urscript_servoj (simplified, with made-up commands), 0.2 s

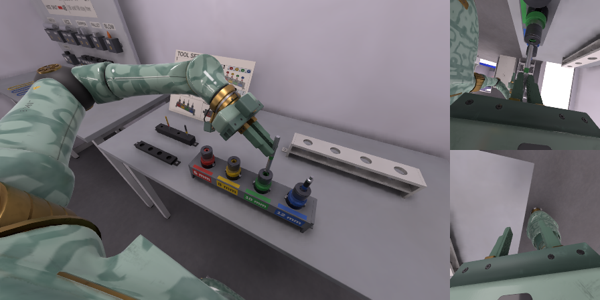R joints 115 94 -81 131 -128 140 53, 314 -402 1053, 0 0 -100, -92 -40 0, 55. L joints 105 56 -90 119 -56 56 -69, 409 64 1084, -14 -85 -50, 99 -17 0, 9. Torso joints 276. Base. Head 28 46. Camera 163 39 1312, 61 33 -72, 48 -88 0
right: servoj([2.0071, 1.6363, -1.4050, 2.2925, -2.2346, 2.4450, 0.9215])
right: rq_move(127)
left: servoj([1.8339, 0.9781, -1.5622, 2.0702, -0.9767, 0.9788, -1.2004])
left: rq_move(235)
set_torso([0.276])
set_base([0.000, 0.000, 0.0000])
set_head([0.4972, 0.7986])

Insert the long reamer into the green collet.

left: servoj([1.8286, 0.9779, -1.5605, 2.0675, -0.9733, 0.9789, -1.2075])
left: rq_move(254)
set_base([0.000, 0.000, 0.0001])
set_head([0.4946, 0.7986])
